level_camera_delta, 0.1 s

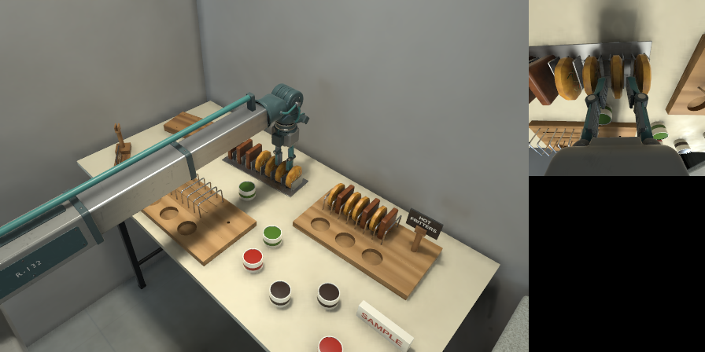R 63 779 977, 0 100 0, 77 0 -63, 30. Base. Camera 1636, 0 65 76, 100 0 0

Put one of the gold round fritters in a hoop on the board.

R500500500500500500486 B500500500
